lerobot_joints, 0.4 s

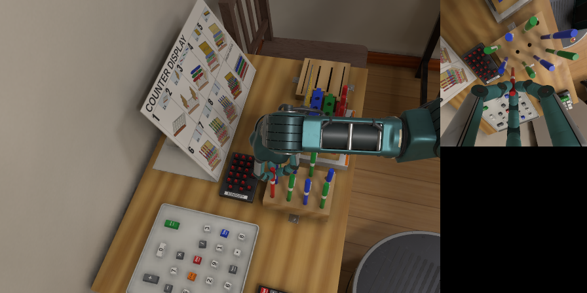R joints -32 24 71 -38 -83 -107, 504 182 163, 0 0 -100, -76 65 0, 7, tips 0 -12 152, 10 6 151, -11 7 152. Torso joints 828. Base. Camera 261 578 936, 40 -41 -82, -81 -58 -11
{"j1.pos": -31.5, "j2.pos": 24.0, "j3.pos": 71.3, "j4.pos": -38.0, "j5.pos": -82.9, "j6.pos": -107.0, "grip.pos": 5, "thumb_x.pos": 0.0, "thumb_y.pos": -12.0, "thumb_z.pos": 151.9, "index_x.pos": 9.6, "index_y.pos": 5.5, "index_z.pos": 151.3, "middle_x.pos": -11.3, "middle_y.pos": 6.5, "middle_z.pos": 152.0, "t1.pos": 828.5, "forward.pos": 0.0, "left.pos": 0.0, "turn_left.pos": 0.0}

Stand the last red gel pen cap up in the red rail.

{"j1.pos": -31.5, "j2.pos": 26.3, "j3.pos": 87.6, "j4.pos": -38.0, "j5.pos": -97.6, "j6.pos": -118.4, "grip.pos": 6, "thumb_x.pos": 0.0, "thumb_y.pos": 8.6, "thumb_z.pos": 139.3, "index_x.pos": -14.0, "index_y.pos": -8.5, "index_z.pos": 133.2, "middle_x.pos": 14.3, "middle_y.pos": -8.5, "middle_z.pos": 132.0, "t1.pos": 828.5, "forward.pos": 0.0, "left.pos": 0.0, "turn_left.pos": 0.0}
